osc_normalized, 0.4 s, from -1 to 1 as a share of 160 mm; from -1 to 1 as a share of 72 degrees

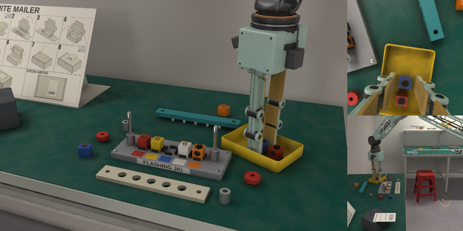R 829 -578 38, 0 0 -100, 91 -42 0, 43. Camera 109 -652 416, 84 33 -42, 36 -93 -1

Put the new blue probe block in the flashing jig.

[-0.027, 0.069, 0.175, 0.000, 0.000, -0.028, 0.52]
